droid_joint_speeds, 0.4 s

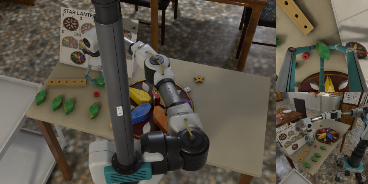R joints 90 -4 -92 37 -92 85 -65, 678 109 25, 0 0 -100, 27 -96 0, 46, tips 0 -29 199, 26 15 200, -25 14 199. Torso joints 292. Base. Camera -444 -27 1304, 63 -3 -78, -9 -99 -4

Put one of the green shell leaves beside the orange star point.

[0.08, 0.15, 0.02, 0.30, 0.03, 0.08, 0.30, 0.82, 0.000, 0.000, 0.000, 0.000, 0.000, 0.000, 0.000, 0.000, 0.000, 0.000, 0.000, 0.000, 0.000]
